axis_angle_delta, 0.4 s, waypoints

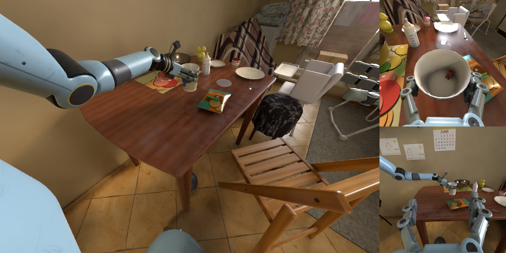R 551 -25 293, 1 100 1, 100 -1 0, 104. L 656 485 125, 85 -21 -49, -24 -97 1, 87. Camera 135 53 424, 54 46 -71, 65 -76 0

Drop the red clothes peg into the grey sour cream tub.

right position: 0.0 0.0 0.0; rotation: 0.78 0.08 0.62 0.1
left position: 0.5 2.0 -4.1; rotation: 0.00 0.00 1.00 3.8; gripper: 7.7
